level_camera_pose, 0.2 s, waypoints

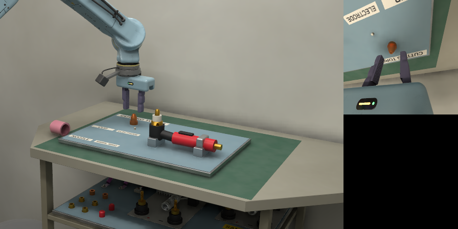R -109 378 1374, 1 100 1, -85 0 52, 39. Camera 443, 1 28 96, 100 -4 0
R473594594501600501415500552039

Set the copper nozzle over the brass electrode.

R473594593501600501415500553039
